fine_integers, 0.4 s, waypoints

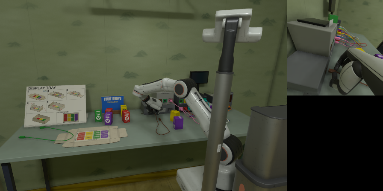R 755 151 848, 41 -6 -91, -14 -99 1, 0, tips 25 51 154, 26 79 157, 9 64 88, -14 62 79, -31 60 72. Base. Camera -557 544 1391, 94 -21 -27, -22 -98 1
75469,15052,84830,30278,-2126,6585,0,2517,5095,15372,2593,7908,15653,946,6416,8800,-1422,6179,7899,-3148,5961,7190,0,0,0

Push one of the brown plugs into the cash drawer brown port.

75609,15019,84860,30280,-2115,6587,0,2804,7107,14376,2992,6011,14457,946,6418,8823,-1424,6097,7891,-3082,5967,7211,2,-14,1
